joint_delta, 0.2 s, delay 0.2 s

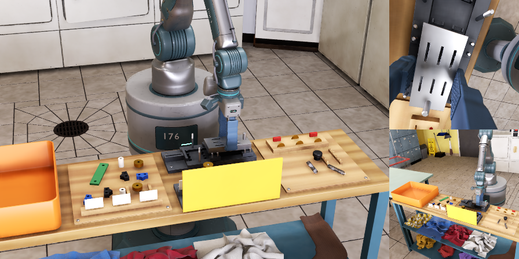R joints -18 20 125 0 40 -80, 411 127 854, -9 -2 -100, -99 -14 9, 58. Torso joints 93. Base. Camera 1927 -116 1725, -87 9 -48, 10 99 0

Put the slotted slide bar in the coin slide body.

R501498502503495491490 B500500500
